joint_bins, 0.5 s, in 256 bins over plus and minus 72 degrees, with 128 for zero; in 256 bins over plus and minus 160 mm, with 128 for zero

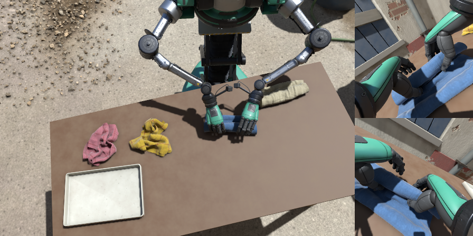R joints 85 38 -101 98 25 -43 89, 598 -42 825, 20 25 -95, 97 10 23, 18, tips 17 29 124, 22 67 126, 4 58 124, -13 56 121, -28 57 110. L joints 77 43 -98 101 -10 -38 101, 605 45 835, 46 -27 -84, -82 23 -52, 57, tips 15 -10 125, 21 -81 125, 4 -82 125, -12 -82 121, -27 -84 109. Torso joints 228. Base. Camera 1152 -166 2154, -42 -7 -91, 0 100 -7

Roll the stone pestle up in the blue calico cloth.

106 132 135 138 59 116 155 1 128 128 128 128 128 128 128 127 129 128 127 128 128 127 128 156 121 108 118 203 138 96 143 128 126 128 128 128 128 128 128 128 128 128 128 128 128 128 129 128 128 128
